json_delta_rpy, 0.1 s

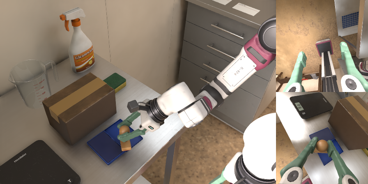R 473 -431 96, 52 -51 -68, -69 -72 0, 24. L 525 -61 245, 0 0 -100, 0 -100 0, 100. Camera 830 -39 793, -52 -48 -71, -68 73 0

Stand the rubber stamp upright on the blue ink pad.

{"right": {"position": {"x": 12.1, "y": -14.1, "z": 0.1}, "rotation": {"roll": 0.2, "pitch": 0.0, "yaw": 3.3}, "grip": 0.20}}
